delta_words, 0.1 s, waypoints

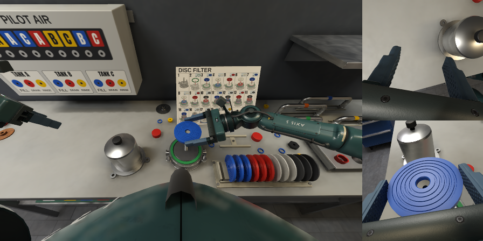R 26 377 301, -94 35 1, 0 -1 100, 97. L -398 289 270, 17 91 38, 91 0 -42, 61. Base. Head 0 47. Camera 560, 0 73 68, 100 0 0

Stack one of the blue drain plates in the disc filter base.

R down 15 tipright 1 close 10 L left 1 down 1 tipaway 0 B500500500 E497496
